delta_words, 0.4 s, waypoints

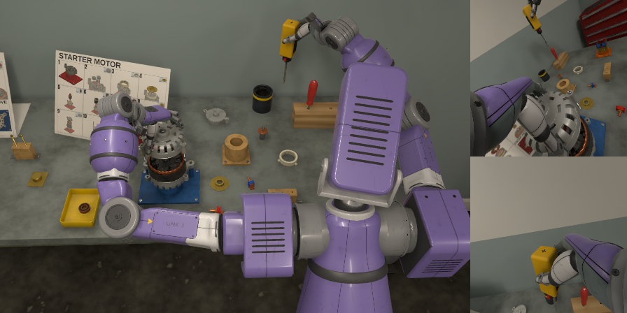R 181 724 1166, -64 71 30, 30 -13 95, 34, tips 24 28 127, 21 79 127, 3 75 128, -13 71 123. L -187 918 927, 9 99 5, -64 10 -76, 96, tips 17 18 120, 22 -110 122, 4 -111 124, -12 -107 122. Base. Camera 1151, 2 73 68, 100 -2 0

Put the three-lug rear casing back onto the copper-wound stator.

R up 1 tipaway 0 close 15t495540484i500484498m501486497r501489498 L down 21 near 1 tipaway 0t495466505i496540505m503521502r503514503 B500500500
